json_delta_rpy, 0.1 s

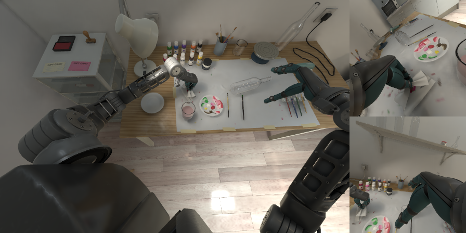R 630 8 349, 2 51 -86, 80 50 31, 96, tips 15 -12 123, 21 106 124, 4 106 125, -13 107 122. L 564 317 54, 0 0 -100, -88 47 0, 0, tips 14 -41 125, 21 -51 126, 3 -51 126, -13 -47 122. Base. Camera 197 42 699, 24 27 -93, 76 -65 0

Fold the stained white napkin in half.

{"left": {"position": {"x": -1.1, "y": 0.2, "z": 1.6}, "rotation": {"roll": 0.0, "pitch": 0.0, "yaw": 0.3}}}
